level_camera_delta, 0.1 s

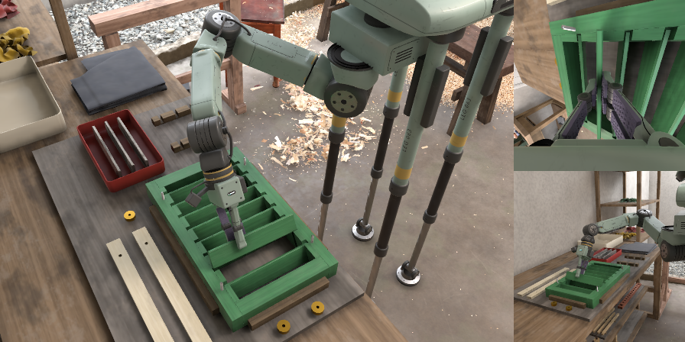R -44 883 672, 25 85 -47, -45 53 72, 7. Base. Camera 981, 0 71 71, 100 0 0

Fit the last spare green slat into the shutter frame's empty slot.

R501505498501500500493 B500500500
